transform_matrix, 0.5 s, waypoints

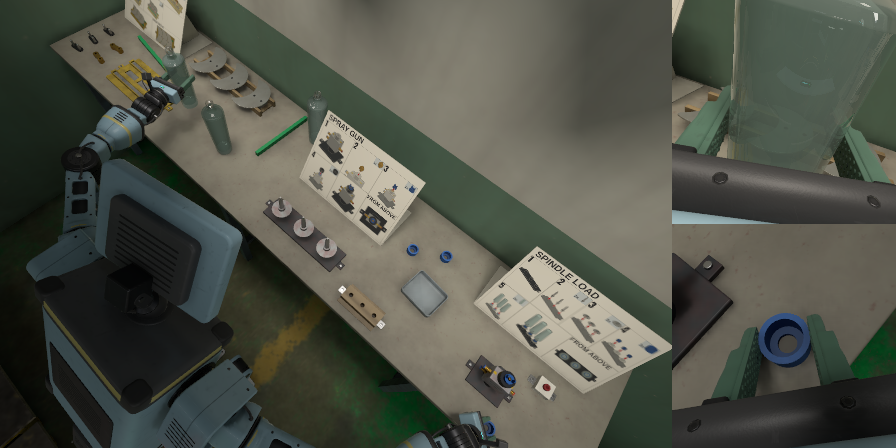R 529 -845 23, 57 -47 -67, -64 -76 -1, 39. L 713 725 193, 97 26 -1, 26 -97 1, 73. Base. Camera 239 -385 1190, 37 24 -90, 67 -74 7
right matrix: 0.508 -0.645 0.571 0.529 -0.438 -0.764 -0.473 -0.845 0.742 -0.010 -0.671 0.023; gripper: 0.039
left matrix: 0.007 0.261 0.965 0.713 0.008 -0.965 0.261 0.725 1.000 0.006 -0.009 0.193; gripper: 0.073
base: 0.000 0.000 0.000

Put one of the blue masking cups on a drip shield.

right matrix: 0.510 -0.643 0.572 0.531 -0.437 -0.766 -0.471 -0.841 0.741 -0.009 -0.671 0.037; gripper: 0.029
left matrix: 0.006 0.261 0.965 0.712 0.007 -0.965 0.261 0.724 1.000 0.006 -0.007 0.194; gripper: 0.063
